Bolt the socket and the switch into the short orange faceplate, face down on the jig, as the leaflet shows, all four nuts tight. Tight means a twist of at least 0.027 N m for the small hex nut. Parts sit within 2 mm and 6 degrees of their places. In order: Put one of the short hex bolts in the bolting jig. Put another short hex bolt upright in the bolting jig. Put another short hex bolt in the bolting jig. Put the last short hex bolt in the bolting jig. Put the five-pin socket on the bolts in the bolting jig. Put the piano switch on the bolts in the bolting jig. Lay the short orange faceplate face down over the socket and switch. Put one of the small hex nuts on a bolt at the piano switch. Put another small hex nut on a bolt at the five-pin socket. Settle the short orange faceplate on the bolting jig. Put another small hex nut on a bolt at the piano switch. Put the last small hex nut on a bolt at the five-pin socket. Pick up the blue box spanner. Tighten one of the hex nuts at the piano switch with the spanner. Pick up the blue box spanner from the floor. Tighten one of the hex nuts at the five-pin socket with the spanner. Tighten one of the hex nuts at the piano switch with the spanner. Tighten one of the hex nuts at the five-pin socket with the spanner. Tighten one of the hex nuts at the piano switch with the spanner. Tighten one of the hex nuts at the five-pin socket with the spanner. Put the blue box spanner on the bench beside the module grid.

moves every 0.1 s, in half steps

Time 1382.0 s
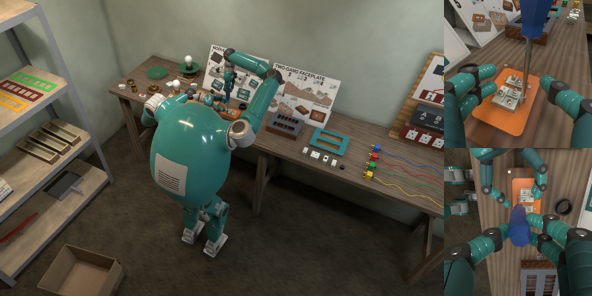C548 R509784624498600501533500594012t500485645i512517646m488512646e560725568 L505817628593534489488500401049t500534645i512467647m488467647e388822601

R501502501501390499500e504522507
R502500504501388499500
R502500504501388499500e500514506
R499498504501390499500
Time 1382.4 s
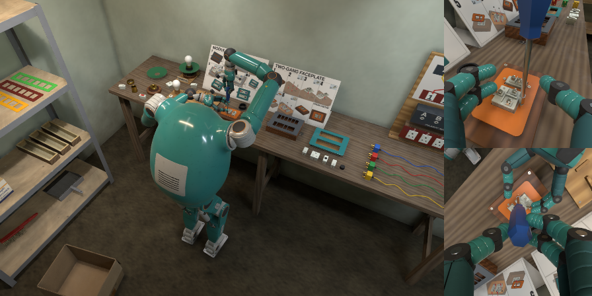C548 R509784625497600500452499588012t500485645i512517646m488512646e561729569 L505817628593534489488500401049t500534645i512467647m488467647e388822601

R499498504501390499500
R497500503501390499500
R499500501501390499500e497508503
R499500501501390499500
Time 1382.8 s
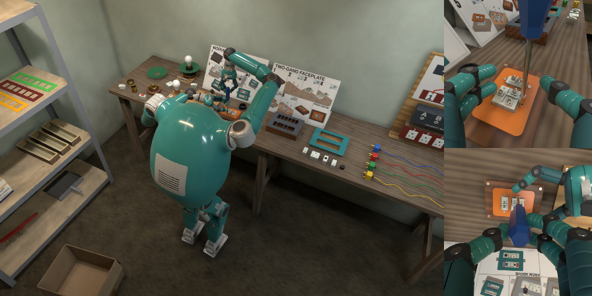C548 R509784625498600499403498525012t500485645i512517646m488512646e561733570 L505817628593534489488500401049t500534645i512467647m488467647e388822601

R496500502501390499500
R496502502501390499500
R499500501501388499500e497506503
R497500500501388499500
